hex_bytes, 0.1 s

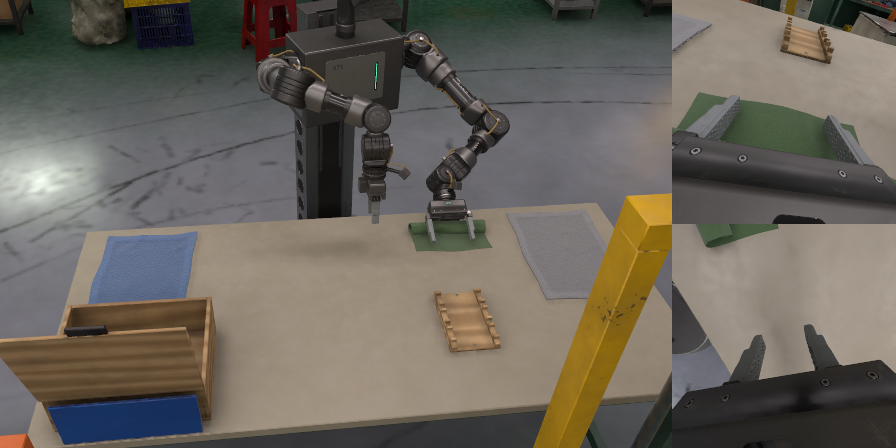R 125 1142 1458, 2 98 -17, 11 -17 -98, 51. L 366 1237 1469, 9 37 -93, -99 0 -10, 109. Base. Camera 1259, 1 63 78, 100 -1 0

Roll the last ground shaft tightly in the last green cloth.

8008008008008008008877F3803820800800800031800800800
